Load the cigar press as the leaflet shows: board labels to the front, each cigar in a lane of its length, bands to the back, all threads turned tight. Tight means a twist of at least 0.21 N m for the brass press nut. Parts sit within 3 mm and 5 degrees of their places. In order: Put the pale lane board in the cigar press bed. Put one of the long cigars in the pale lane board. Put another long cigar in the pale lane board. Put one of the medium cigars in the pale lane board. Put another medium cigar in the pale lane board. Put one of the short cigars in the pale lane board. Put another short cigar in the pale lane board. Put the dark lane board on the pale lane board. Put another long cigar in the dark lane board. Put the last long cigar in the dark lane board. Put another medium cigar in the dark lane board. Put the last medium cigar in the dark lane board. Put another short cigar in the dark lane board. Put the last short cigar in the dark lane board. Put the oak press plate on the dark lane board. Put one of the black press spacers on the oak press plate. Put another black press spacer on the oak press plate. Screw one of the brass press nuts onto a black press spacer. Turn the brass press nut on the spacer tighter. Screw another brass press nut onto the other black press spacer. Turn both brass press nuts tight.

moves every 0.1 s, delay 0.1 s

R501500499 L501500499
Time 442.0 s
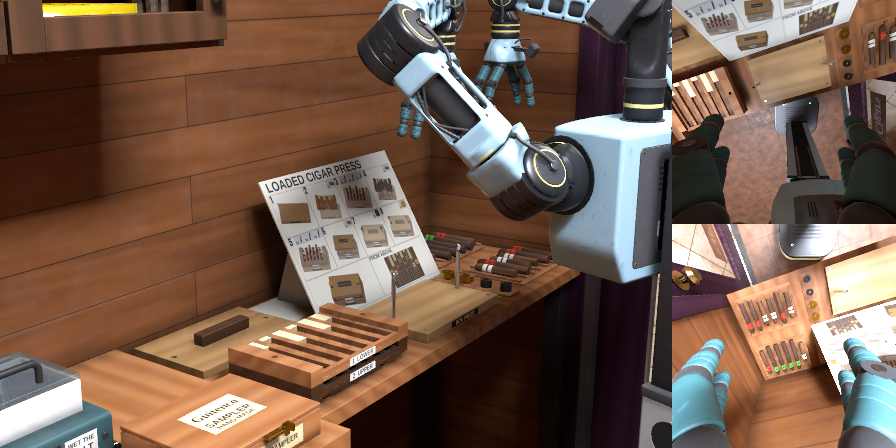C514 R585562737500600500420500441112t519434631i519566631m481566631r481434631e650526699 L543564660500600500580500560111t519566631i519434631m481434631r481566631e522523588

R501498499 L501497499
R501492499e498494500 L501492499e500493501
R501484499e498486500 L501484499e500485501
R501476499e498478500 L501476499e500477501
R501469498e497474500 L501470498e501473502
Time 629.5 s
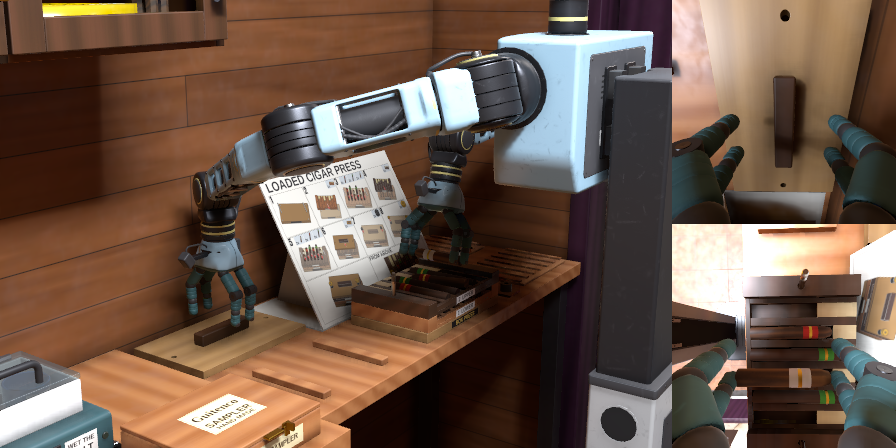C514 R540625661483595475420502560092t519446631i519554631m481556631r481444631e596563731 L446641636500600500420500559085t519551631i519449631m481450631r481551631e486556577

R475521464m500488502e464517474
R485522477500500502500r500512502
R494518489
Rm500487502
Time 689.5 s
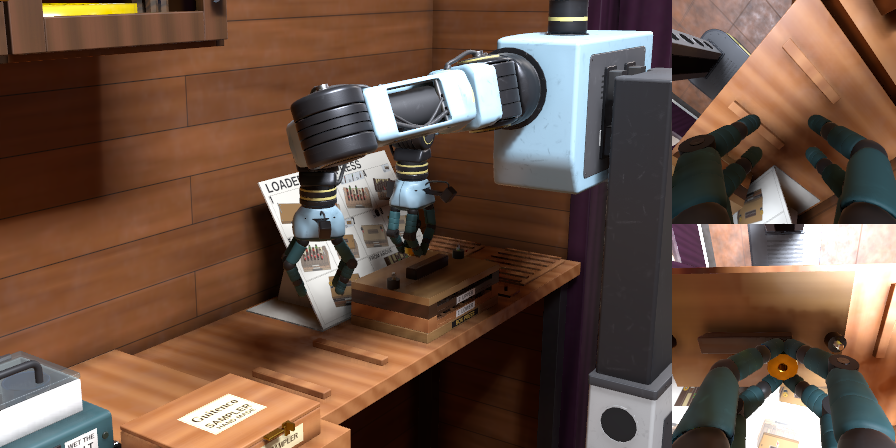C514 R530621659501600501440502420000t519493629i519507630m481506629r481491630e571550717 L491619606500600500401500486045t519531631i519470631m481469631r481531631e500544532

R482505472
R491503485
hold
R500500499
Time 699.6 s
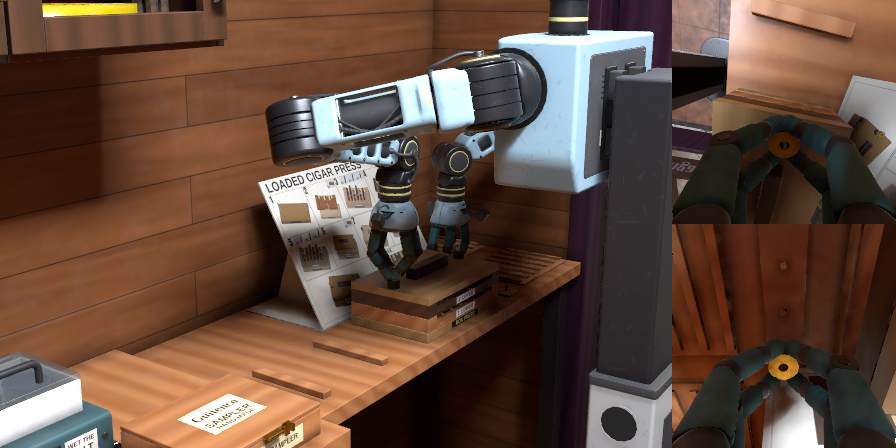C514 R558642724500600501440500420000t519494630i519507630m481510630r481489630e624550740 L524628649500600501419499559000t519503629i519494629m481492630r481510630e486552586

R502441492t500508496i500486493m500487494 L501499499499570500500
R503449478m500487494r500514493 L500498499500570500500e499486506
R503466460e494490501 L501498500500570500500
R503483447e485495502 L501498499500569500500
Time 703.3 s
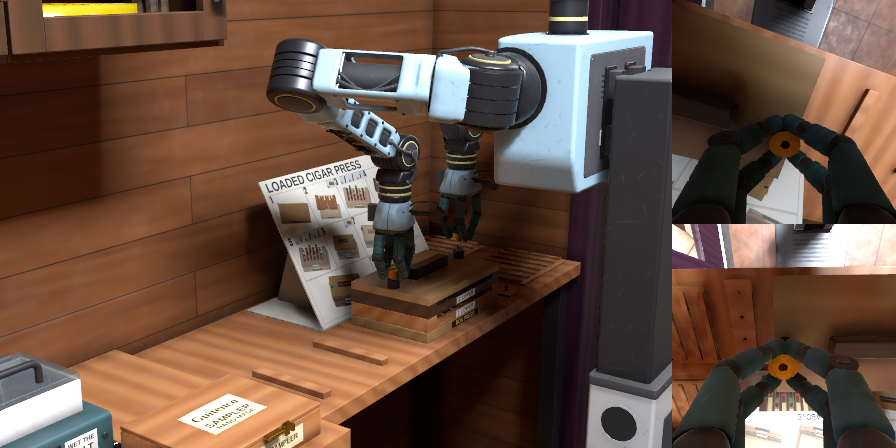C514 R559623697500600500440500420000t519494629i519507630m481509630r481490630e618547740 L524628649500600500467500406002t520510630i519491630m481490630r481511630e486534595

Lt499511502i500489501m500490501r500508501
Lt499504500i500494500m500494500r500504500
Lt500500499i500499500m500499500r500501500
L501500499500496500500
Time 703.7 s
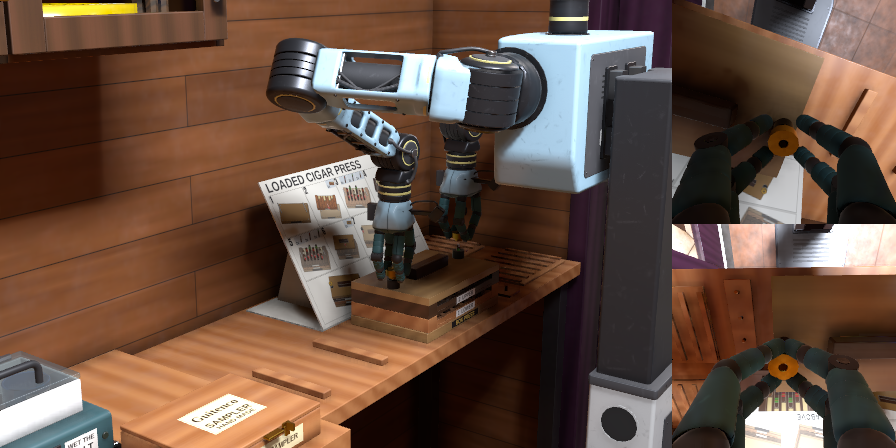C514 R559623697500600500440500420000t519494629i519507630m481509630r481490630e618547740 L524627649500600501467501406021t518519631i519481631m481481631r481518631e486534594

R500503499 L501500499500477500500t500499500
R499506498 L501500499500455500500
R499509498 L500500499500439500500
R500508498500497500500 L500500499500432500500
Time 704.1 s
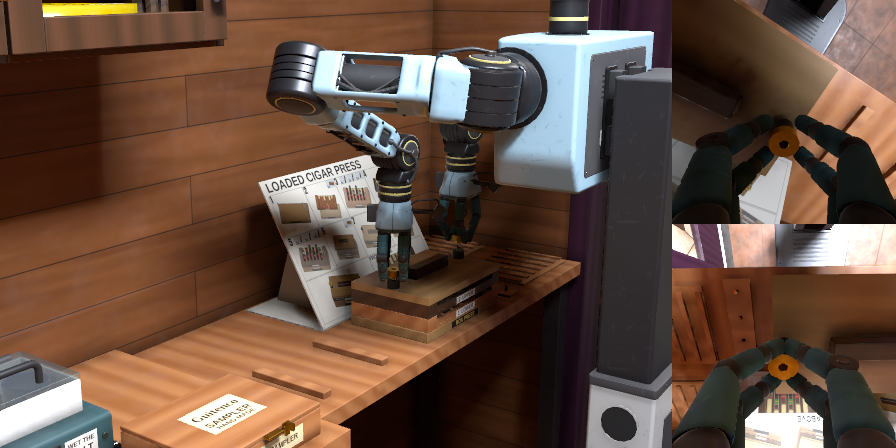C514 R559624697500600500440500420000t519494629i519507630m481509630r481490630e618547740 L524628649500600500506500400019t519518631i519482631m481482631r481518631e486536594

R500505499500479500500 L500499499500430500500
R501502499500459500500 L501500498500429500500e498507495
R501500499500443500500 L501499499501429500500
R501499499500436500500 L501500498501429500500
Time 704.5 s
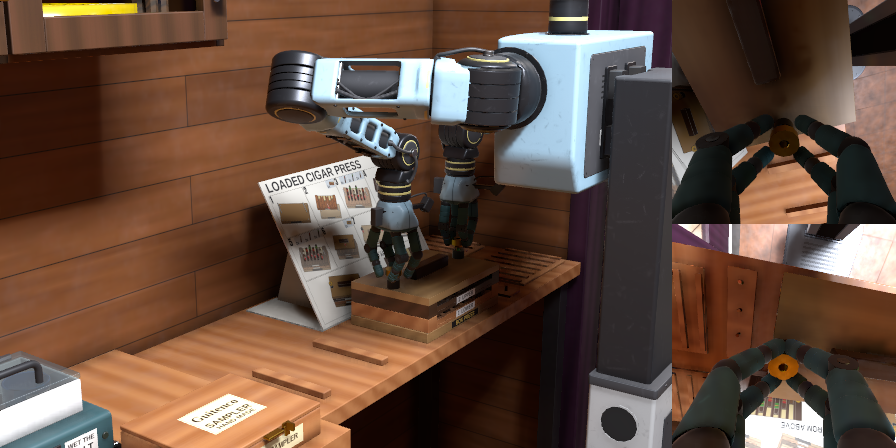C514 R559626697500600500472500404000t519494629i519507630m481509630r481490630e617547740 L524628649500600500576500435019t518518631i519482631m481482631r481518631e486539593

R500499499500434500500e494492500 L500500499501429500500
R500499499500434499500 L500500499500428500500
R500499499501434499500 L500499499500428500500
R500499499500434500500 L501499499500429500500e500507498
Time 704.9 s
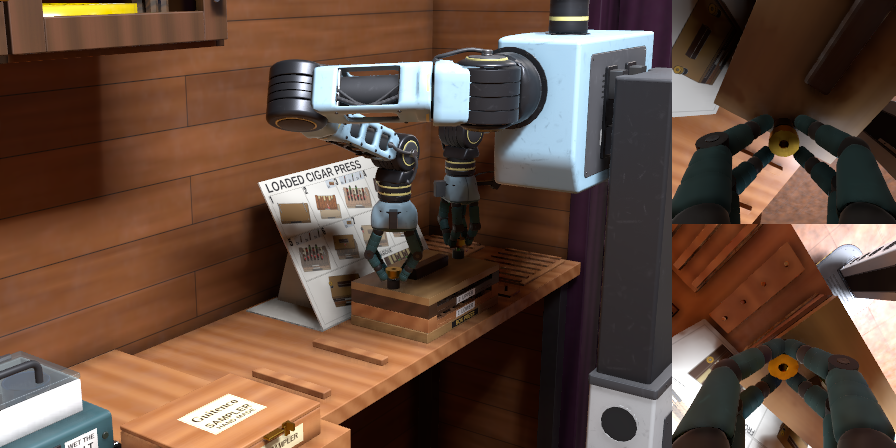C514 R559626697501600500545500411000t519494629i519507630m481509630r481490630e616545740 L524628649500600500599500511019t518518631i519482631m481482631r481518631e485542591

R500499499500434500500 L501500499500429500500
R501499499500434500500 L501500499500429500500
R500499499500434500500e494490500 L500500499501429500500
R500500498500434500500 L500500498501429501500
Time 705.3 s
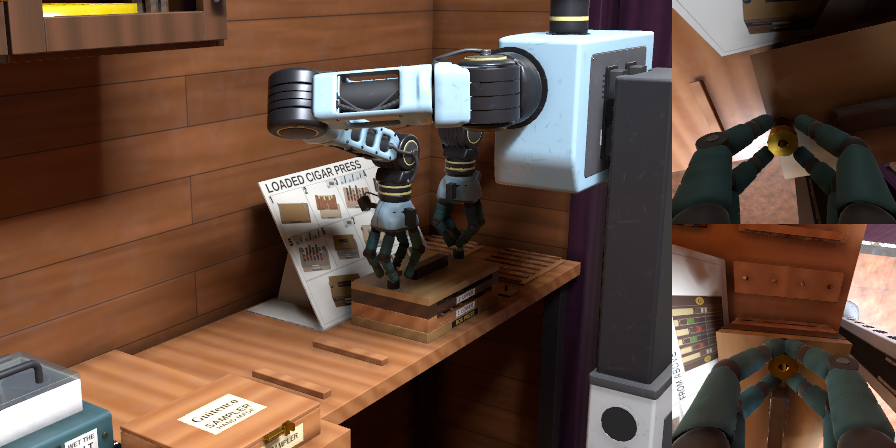C514 R559626697500600500594500466000t520495629i519507630m481509630r481490630e615543740 L524628650500600500561500580019t518518631i519482631m481482631r481518631e485545589

R500499498500434500500 L500500498500429501500
R501500498500437500500 L501499498500429500500
R500501498500455500500 L501499499500429500500e500509496
R500504498500479500500 L500500499501429500500
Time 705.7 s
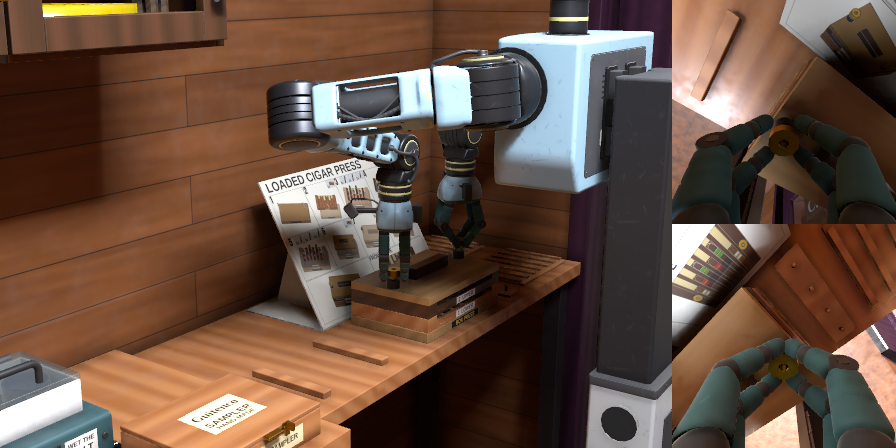C514 R559626697500600500594500535000t520495629i519507630m481509630r481490630e614541740 L524627649500600500484500599019t518518631i519482631m481482631r481518631e485549588

R500503498500513500500 L500500499500429500500
R500502498500542500500 L500500498500429500500
R500501498500561500500e502507500 L500500498500429500500
R501501498500570500500 L500500498501428500500
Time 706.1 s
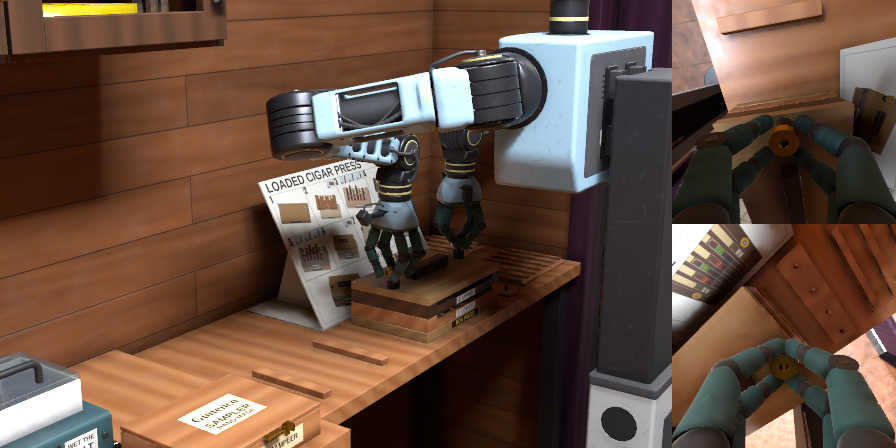C514 R559627697500600500600500506000t520495629i519507630m481508629r481492629e614542740 L524627649500600500417500556019t518518631i519482631m481482631r481518631e486553586

R500500498500572501500 L500500499501428500500
R500500498501573500500 L501500499501429500500e502511496
R500500498501573500500 L501500498500429500500
R500500498500573500500e502506500 L500499498500433500500
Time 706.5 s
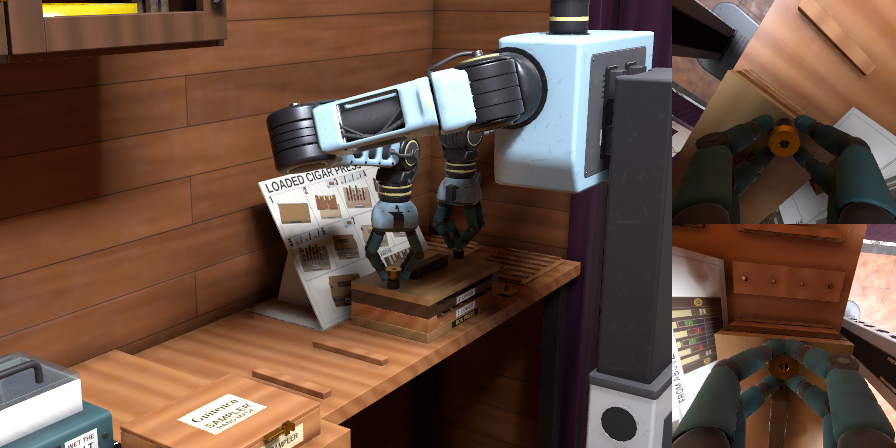C514 R559627697500600501573500432000t520494629i519507630m481508629r481492629e615545740 L524627650499600500402500478019t518518631i519482631m481482631r481518631e486557585

R500500498500572501500 L500500498500451500500
R500500498500572501500
R500500498500572500500
R500500498500572500500
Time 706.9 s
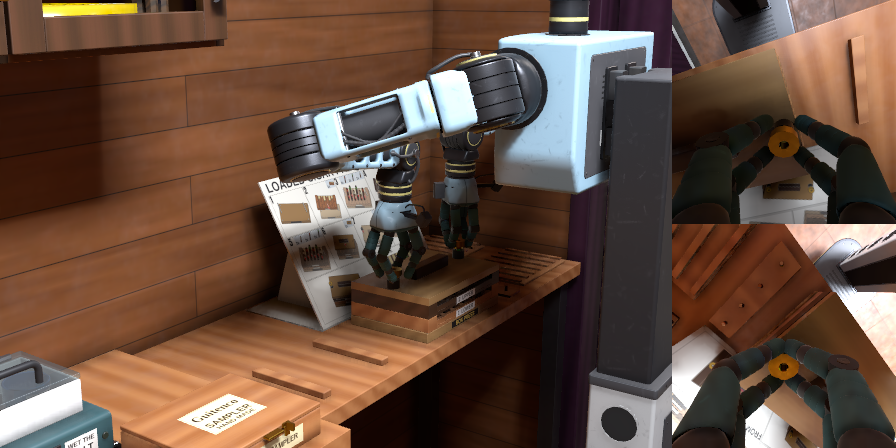C514 R559627697500600500501500400000t520494629i519507630m481508629r481492629e616547740 L524628649499600500420499439019t518518631i519482631m481482631r481518631e487560584

R500500498500572500500e501506499
R500500498501571501500
R501500498501571501500
R501500498500571501500
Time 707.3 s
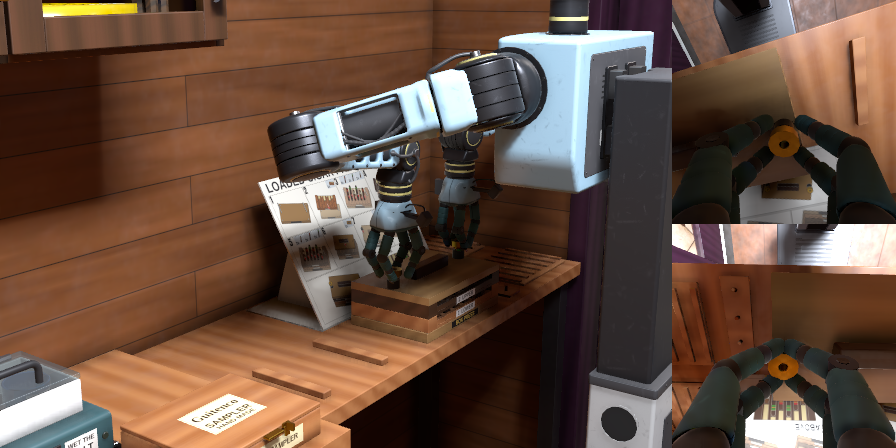C514 R559627697500600501427501431000t520494629i519506630m481508629r481492629e617549740 L524628649499600500420499439019t518518631i519482631m481482631r481518631e487559584

R501500498500571500500
R501500498500571500500e502507499
R501500498500571500500
R501500498500571501500
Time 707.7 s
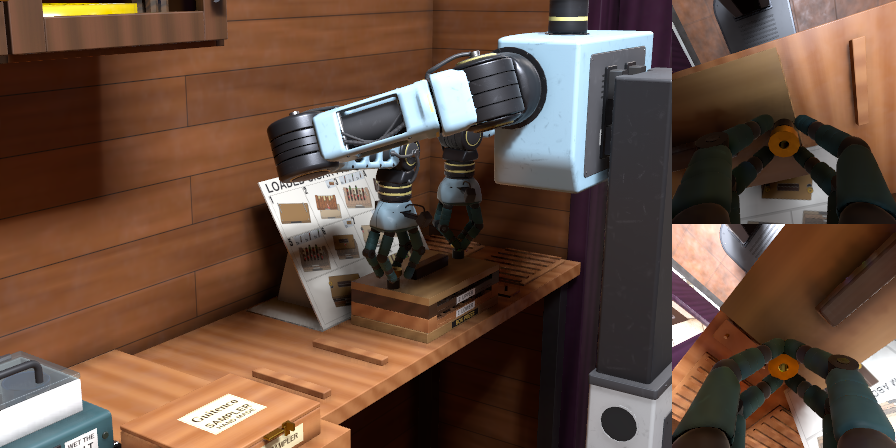C514 R559627697501600500400501505000t520494629i519506630m481508629r481492629e618552739 L524628649499600500420500440019t518518631i519482631m481482631r481518631e487559584

R501500498500571501500
R501500498501571501500e502506499
R501500498501571500500
R501500498501571500500
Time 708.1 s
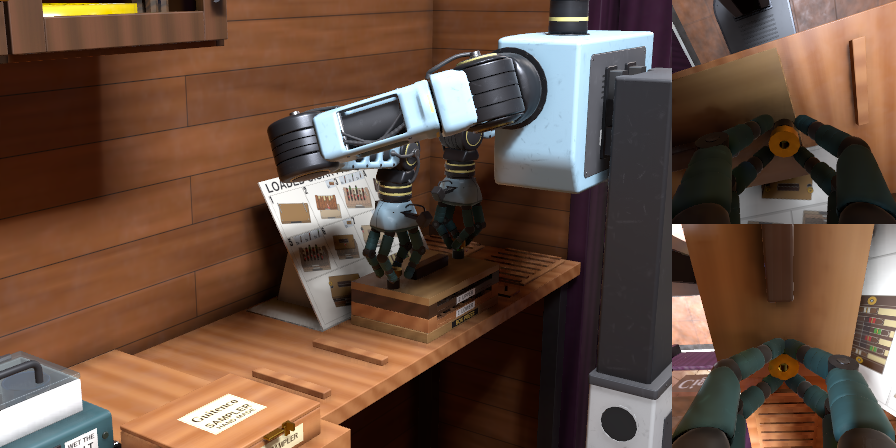C514 R559627697500600501435500576000t520494629i519507630m481508629r481492629e620554739 L524628649499600500420499440019t518518631i519482631m481482631r481518631e487559584

R501500498500571500500
R501500498500572501500e502506498
R501500498500572501500
R501500498501568500500
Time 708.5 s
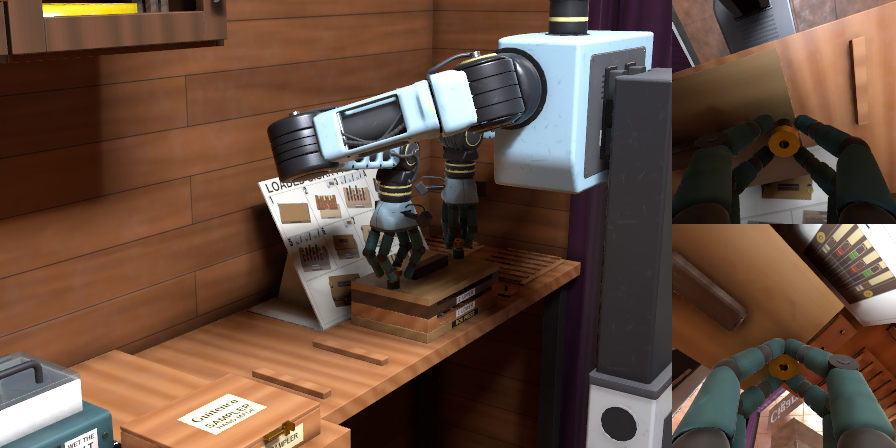C514 R559627697500600500511500599000t520494629i519507630m481508629r481492629e621556738 L524628649499600500420499440019t518518631i519482631m481482631r481518631e487559584

R501500498500548500500
R500500498500526500500
R501500498500510500500
hold
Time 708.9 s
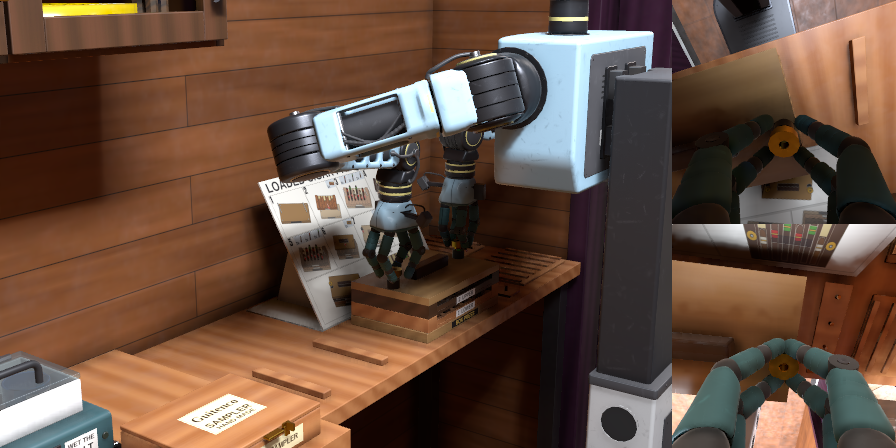C514 R559627697500600500551500586000t520494629i519507630m481508629r481492629e621558738 L524628649499600500420499440019t518518631i519482631m481482631r481518631e487559584

hold
hold
R501500498500499500500t499506498i500488495m500490496r500510496 Lt500495500i500505500m500505500r500495500
Rt499499500i500497498m500498499r500502499
Rt499491501i500507500m500506501r500494501 Lt500495500i500505500m500505500r500495500
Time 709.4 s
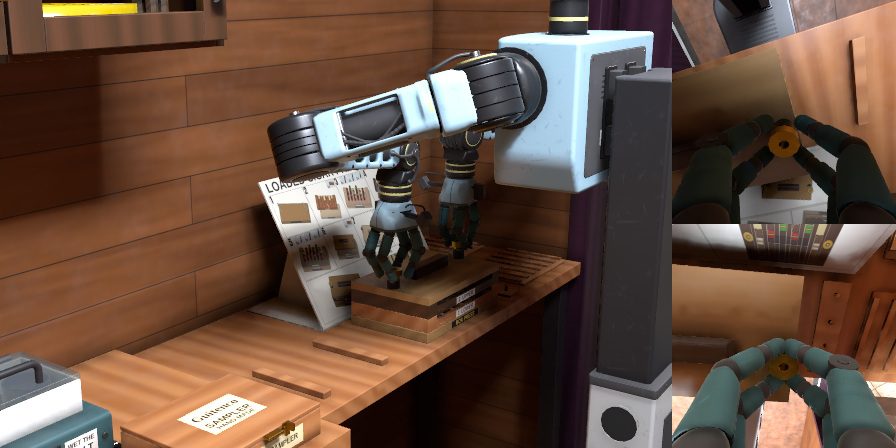C514 R559627697500600500552500585000t520494630i519507630m481508629r481492629e622558738 L524628649499600500420500440014t518515631i519484631m481484631r481516631e487559584

Rt499489501i500511501m500509501r500491502 L500499499t500495500i500505500m500505500r500495500
Rt499488501i500511501m500509501r500490502 Lt500495500i500505500m500505500r500495500
Ri500509501m500507501 Lt500495500i500505500m500501500r500497500
Rt500498501i500504501m500503501r500497501 L501499499t500494497i500509496m500509496r500491496
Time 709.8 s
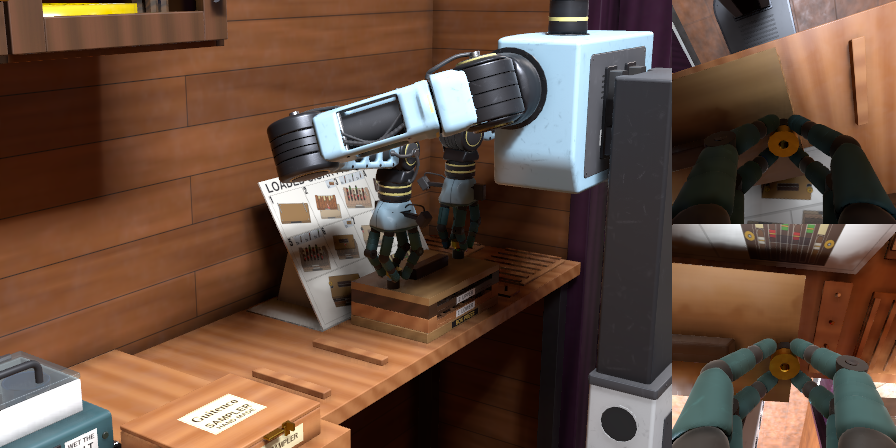C514 R559627697500600500551500586018t519482631i519517631m481517631r481483631e621558738 L524627649500600500420500440005t519510632i519489632m481488632r481511632e487559584

R500500499t500501500i500501500m500500501 Lt500484491i500525485m500526485r500475485
Ri500499500m500499500r500501500 Lt500475483i500537472m500538472r500462472
Ri500498500 Lt500476483i500538469m500539469r500461469
R501499499500488500500 L501498499500512500500t499477484
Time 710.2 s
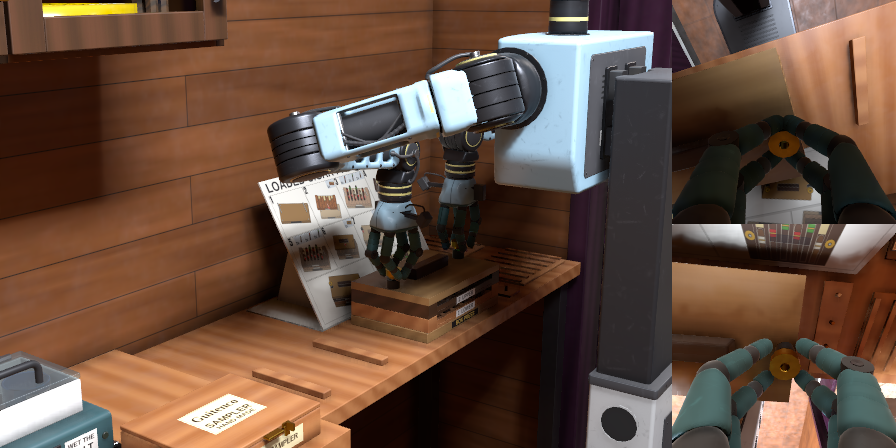C514 R559627697500600500551500586021t519482631i519519631m481518631r481482631e621558738 L524628649500600500420500440000t520504628i519493629m481495629r481506629e487560584

R501499498500466500500 L501498498500534500500m500534472
R501499498500446500500e496493502 L500498497500555500500t498478486m500532474r500467473
R501499498500435500500 L500498497500567500500e497485505
R500499498500431500500 L500498498500571500500
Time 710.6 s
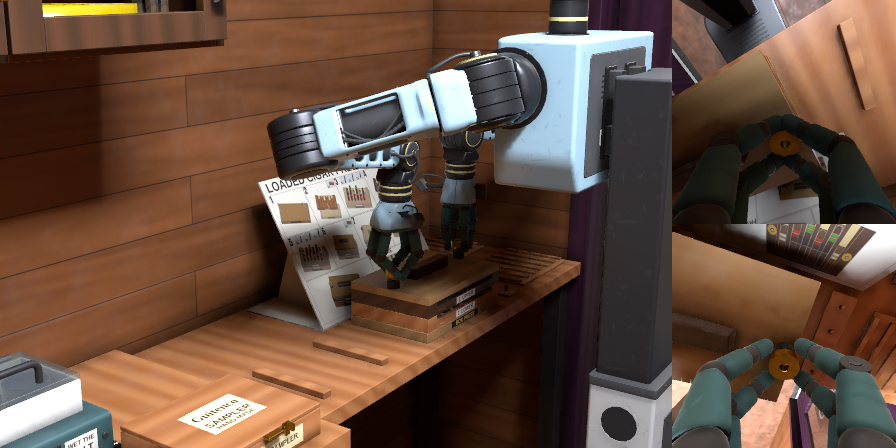C514 R559627697500600500515500599019t519482631i519517631m481518631r481482631e621556738 L524628650500600500403500474000t520503628i519493630m481498627r481504629e486557585

R500499499500430500500 L500498498500572500500
R500500498500429500500 L499498498500573500500t498478485r500465471
R500499499500430500500e496491502 L499498498500573500500
R500500499500430499500 L499498499500573501500
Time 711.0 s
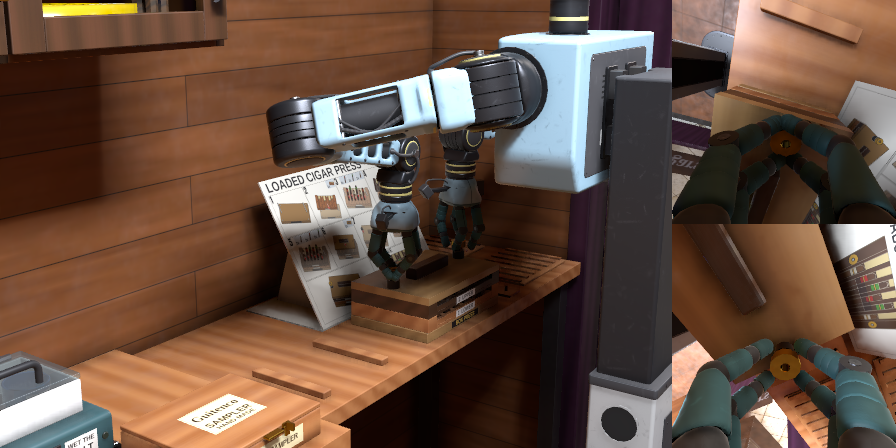C514 R559627697500600500439500580019t519482631i519517631m481518631r481482631e620554739 L524628649500600500415500553000t520503628i519493630m481499627r481504629e486553586

R500499499500430499500 L499498499500573501500e498484506
R500500499500429499500 L499498499500573501500
R500500499500429500500 L499498500500573501500
R500500499500429500500 L500498500500573501500
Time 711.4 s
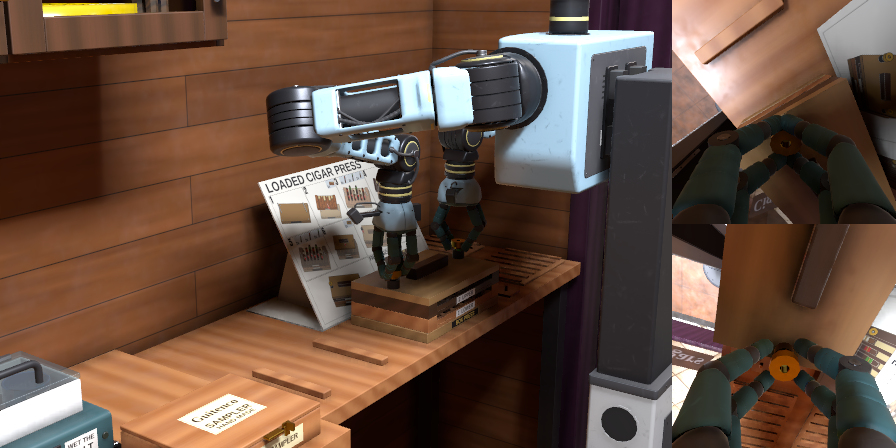C514 R559627696500600500401500512019t519482631i519517631m481518631r481482631e618552739 L524628649500600500482500598000t520503628i519493630m481499627r481505630e485549588

R501499499500430500500e496492501 L500498500500573500500r500464469
R501499499500430499500 L500498500500573500500
R501499500500430500500 L501498500500573500500
R501500500500430499500 L501498501500573501500e500485507
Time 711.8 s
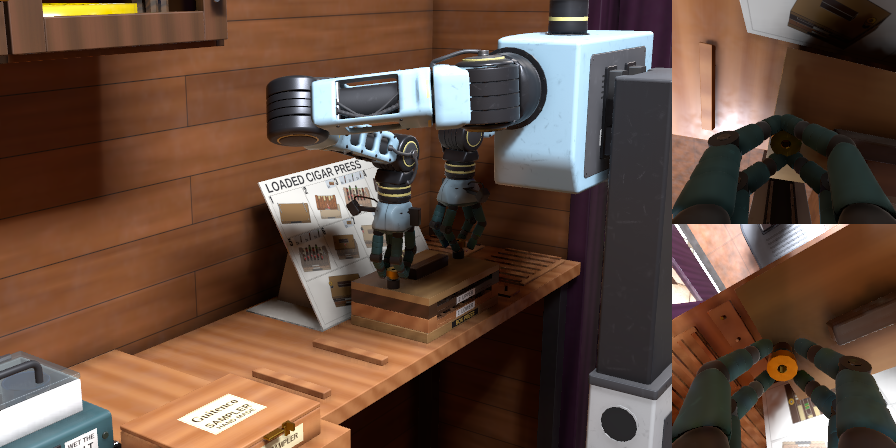C514 R559627696500600501423500436019t519482631i519517631m481518631r481482631e617549740 L524628649500600500560500580000t520503628i519493630m481499627r481506630e485545589

R502500499500430499500 L501498500500572501500
R501499499500429500500 L502498500500572501500
R502499499500429500500e495490501 L502498500500572500500
R501499499500429500500 L502498500500573500500
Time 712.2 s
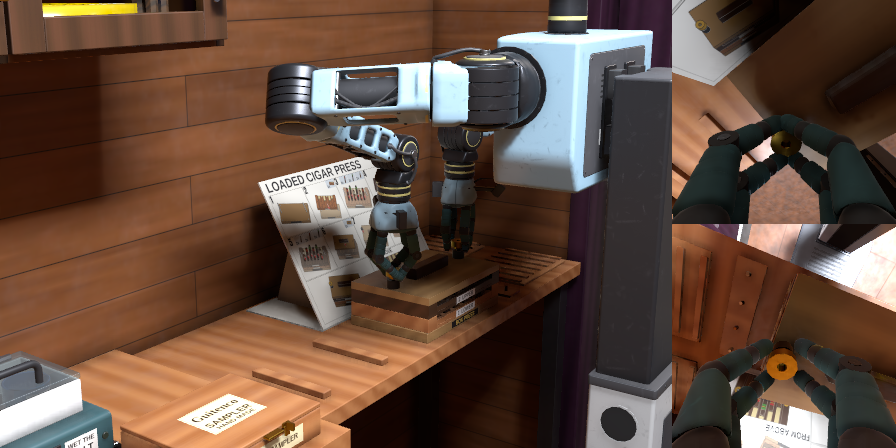C514 R559627696500600500493500400019t519482631i519517631m481518631r481482631e616547740 L523628649499600500600501510000t520503628i519493630m481500627r481506630e485541591

R501499499500430500500 L502497499500573500500i500538469
R501499499500430499500 L502497499500573500500t498481487
R501499499500430500500 L502497499500573500500
R502500499500430500500e494492500 L502497498500573500500e501488505
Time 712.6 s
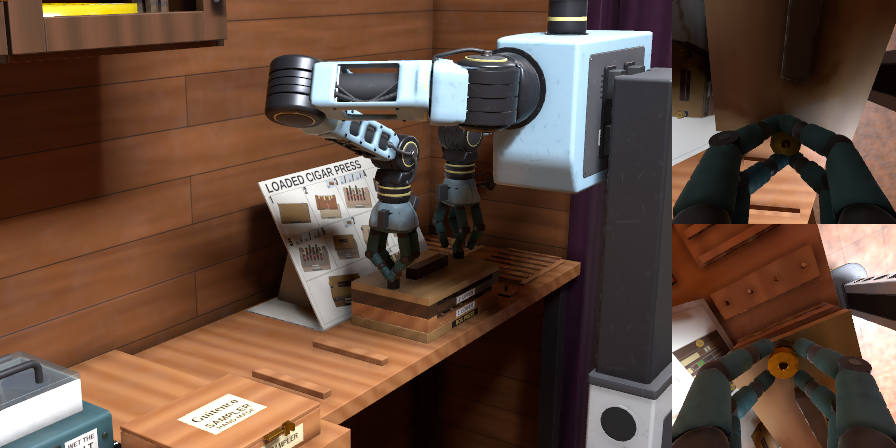C514 R559627697500600500567500425019t519482631i519517631m481518631r481482631e615545740 L523628650499600500574501433000t521501627i519493630m481500626r481506630e486539593

R502500499500430500500 L502498498500572500500r500462468
R501499499500429500500 L502498498499572500500
R501499499500429500500 L502498498499572500500r500461467
R501499498500441500500 L502497497499560500500i500538468
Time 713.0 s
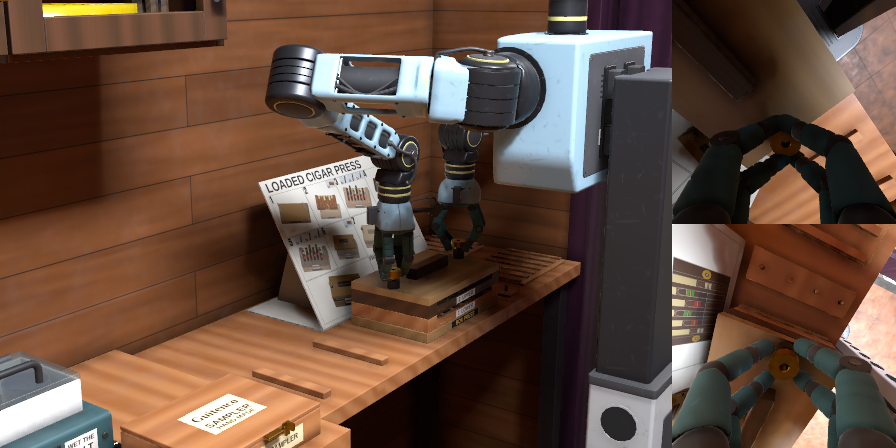C514 R559627697500600500600500497019t519482631i519517631m481518631r481482631e614542740 L524628650500600500501500400000t521499626i519493630m481501626r481506631e486535594

R501499498500463500500 L501497497500538500500t497482487
hold
hold
Li500540467
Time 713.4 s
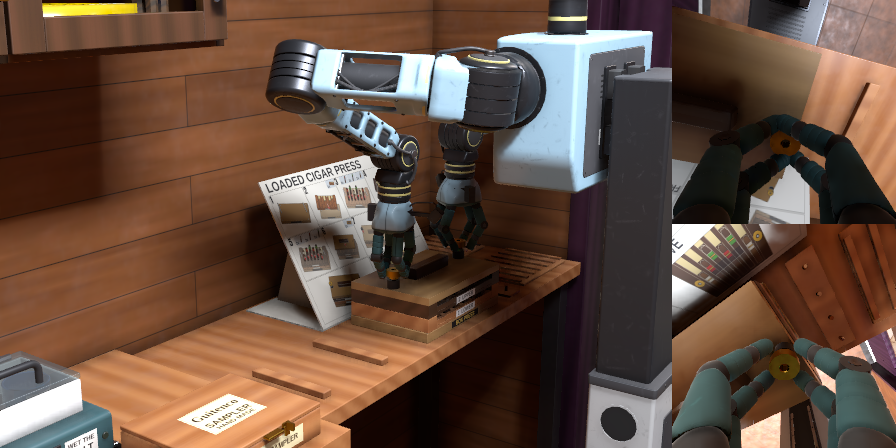C514 R559627697500600500592500538019t519482631i519517631m481518631r481482631e614541740 L524628650500600501459501409000t521499626i519492631m481501626r481507631e486535595

hold
Rt500504500i500495500m500495500r500505500 Lt498482488i500540467m500528477
L501498497t498489493i500531478m500519486r500469477
Rt500504500i500495500m500495500r500505500 Lt498505501i500510493m500499499r500490492
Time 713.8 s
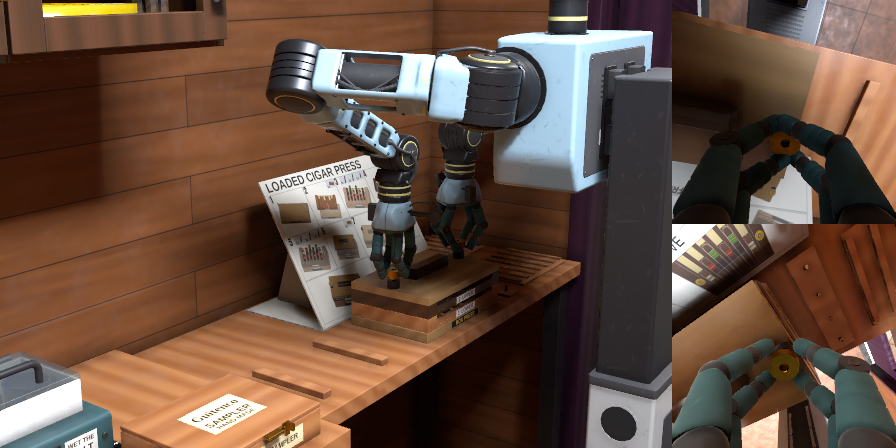C514 R559627697500600500592500538013t519485631i519514631m481514631r481486631e614541740 L524628650500600501458501409000t521499626i519492631m481501626r481508632e486535595

Rt500504500i500495500m500495500r500505500 Lt498517505i500493500m500484505r500507499
Rt500504500i500495500m500495500r500505500 Lt498517505i500491500m500482505r500509499
Rt500504500i500499500m500495500r500506500 Lt498516505i500490501m500481505r500513502
Rt500504498i500491496m500492496r500508496 L501500498500500500500t498510502i500492500m500484503r500511501
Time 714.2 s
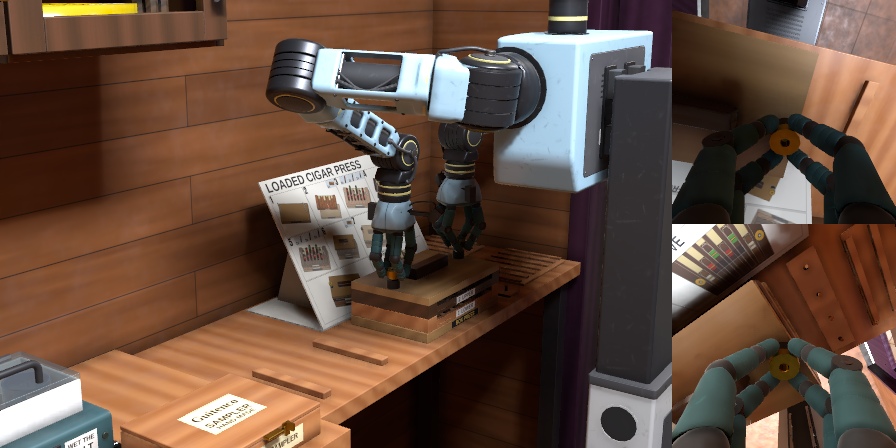C514 R559627697500600500592500538007t519489631i519512632m481510632r481490632e614541740 L524627649500600500458500409015t519516631i519484631m481485630r481515630e486534595

Rt500515492i500475486m500477487r500523487 L500500499t499503501i500497500m500494501r500504501
Rt500523485i500462473m500466475r500534475 Lt500499500i500501500m500501500r500500501
Rt500526484i500460469m500465473r500534473 Lr500498500
R500498498501503500500m500468474r500533473 L500500498500496500500i500501500
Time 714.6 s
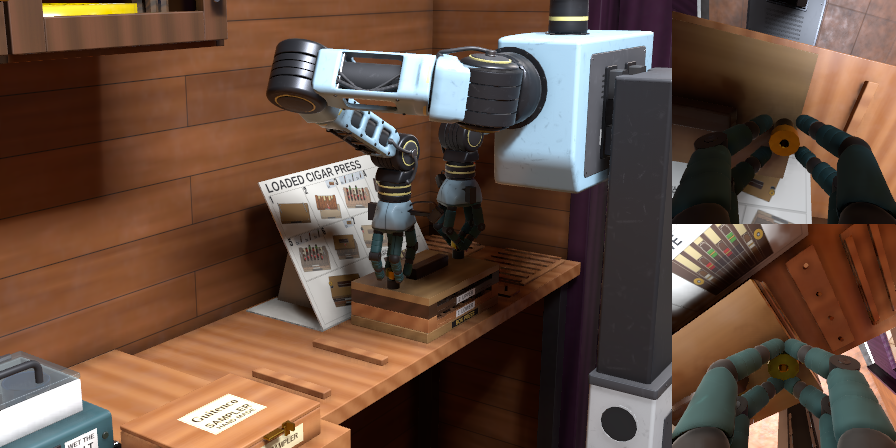C514 R559628697501600500592499538000t520496627i519506630m481502627r481497628e614541740 L524628650500600500458500409020t519518631i519482631m481481631r481519631e486534595

R499498498501522500500t498520487i500463470m500469474r500534472e498499500 L500500498500477500500
R499498498501544500500i500463469r500534471 L500500498500455500500m500501500
R499498498500562501500 L500499498500438500500
R499498498501569501500 L500499498501430500500
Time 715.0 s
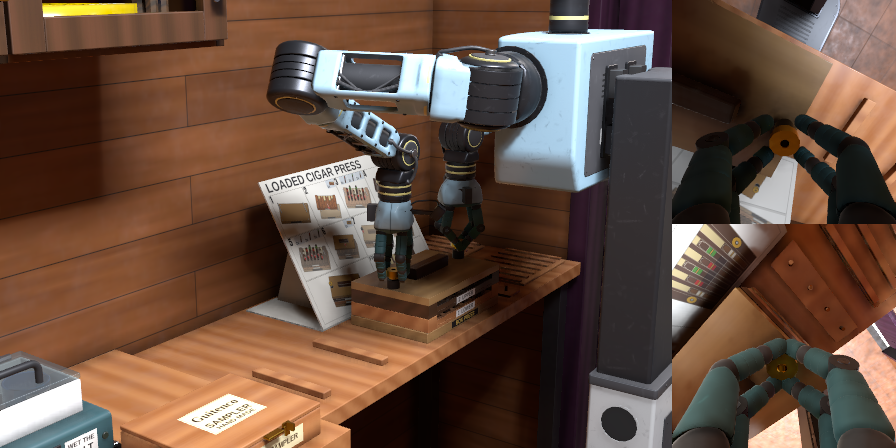C514 R559628697501600500600499501000t521496627i519506630m481501627r481496629e614542740 L524628649500600500496500400019t519518631i519482631m481482631r481518631e486536594

R499498499501571501500 L500500498501428500500e499508496
R499498499501572500500e501505500 L500500498501427500500
R499498499500572500500 L500500499500427500500
R499498500500572500500 L501499499500427500500
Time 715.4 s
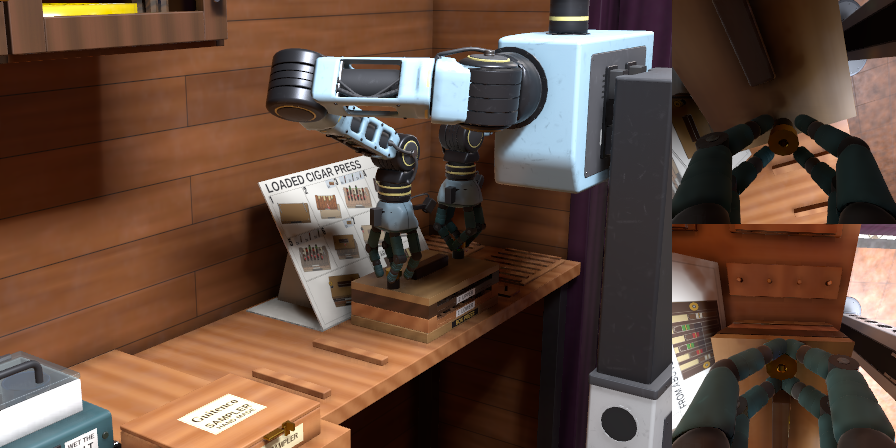C514 R559628696501600500570500428000t521496627i519506630m481501627r481495629e615545740 L524628649500600500571500430019t519518631i519482631m481482631r481518631e486538592

R500498500501572501500 L501500499500428500500
R500498500501572500500 L501500499501428500500
R501498500501571500500e503506500 L501500499501428500500e500508495
R501498500500571500500 L501499499501427500500
